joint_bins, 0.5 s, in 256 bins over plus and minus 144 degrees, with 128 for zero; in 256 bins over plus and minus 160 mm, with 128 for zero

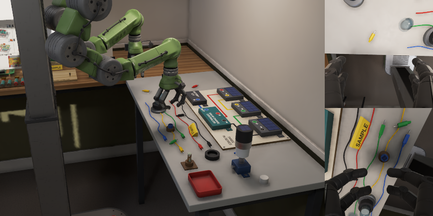R joints -25 -35 76 58 138 123 -38, 396 -47 96, 0 0 -100, -94 -35 0, 33, tips 18 -27 132, 18 22 130, -18 22 130, -18 -22 130. L joints 27 -41 60 94 61 -149 124, 325 324 137, 0 0 -100, 0 -100 0, 126, tips 18 74 147, 18 -74 147, -18 -74 147, -18 74 147. Torso joints 840. Base. Camera -24 -1478 807, 23 87 -43, 97 -26 0

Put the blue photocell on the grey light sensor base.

129 127 124 130 131 123 130 64 128 130 128 128 133 130 128 133 130 128 123 130 128 128 128 128 128 128 128 255 128 128 128 128 128 128 128 128 128 128 128 128 128 128 128 128
